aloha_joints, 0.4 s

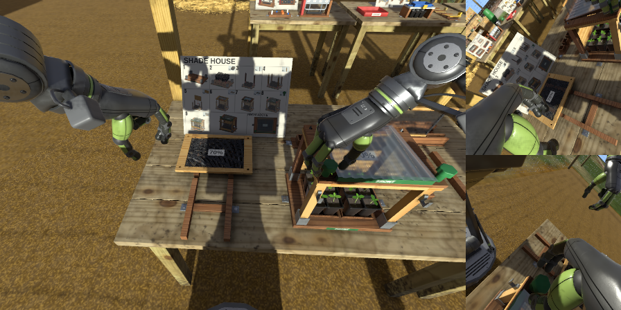R joints 106 60 -96 108 130 -73 -56, 382 -181 273, -2 0 -100, -19 98 0, 42, tips 15 18 124, 24 75 126, 6 75 125, -10 40 66, -21 39 60. L joints 148 60 -130 132 98 -52 32, 383 176 318, 2 3 -100, -81 58 1, 44, tips 16 -17 124, 24 -76 125, 6 -76 125, -10 -40 66, -21 -39 60. Torso joints 460. Base. Head 2 48. Camera 101 3 608, 67 3 -74, 4 -100 0
[2.584, 1.054, -2.262, 2.297, 1.703, -0.909, 0.555, 0.46, 0.016, -0.017, 0.124, 0.024, -0.076, 0.125, 0.006, -0.076, 0.125, -0.010, -0.040, 0.066, -0.021, -0.039, 0.060, 1.843, 1.050, -1.681, 1.893, 2.272, -1.276, -0.970, 0.44, 0.015, 0.018, 0.124, 0.024, 0.075, 0.126, 0.006, 0.075, 0.125, -0.010, 0.040, 0.066, -0.021, 0.039, 0.060, 0.460, 0.000, 0.000, 0.000, 0.041, 0.833]

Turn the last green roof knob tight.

[2.583, 1.056, -2.265, 2.302, 1.696, -0.907, 0.560, 0.46, 0.015, -0.017, 0.124, 0.024, -0.076, 0.125, 0.006, -0.076, 0.125, -0.010, -0.040, 0.065, -0.021, -0.039, 0.060, 1.766, 0.801, -1.631, 1.658, 2.371, -1.713, -1.618, 0.44, 0.015, 0.018, 0.124, 0.024, 0.075, 0.126, 0.006, 0.074, 0.125, -0.010, 0.040, 0.065, -0.021, 0.040, 0.060, 0.462, 0.000, 0.000, 0.000, 0.041, 0.833]
